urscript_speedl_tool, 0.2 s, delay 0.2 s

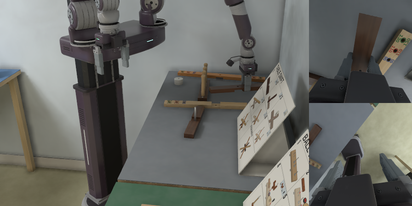R -159 402 1204, 0 100 0, -77 0 -64, 94. L 415 669 1634, 2 100 1, 5 1 -100, 40. Base. Camera 739, -2 41 91, 100 4 0

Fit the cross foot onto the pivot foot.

speedl(in_tool([0.000, 0.000, 0.000, 0.00, 0.00, 0.00]), a=5) # right
rq_move(0) # right
speedl(in_tool([-0.206, 0.185, -0.042, 0.02, 0.01, 0.27]), a=5) # left
rq_move(175) # left
set_base([0.000, 0.000, 0.00])
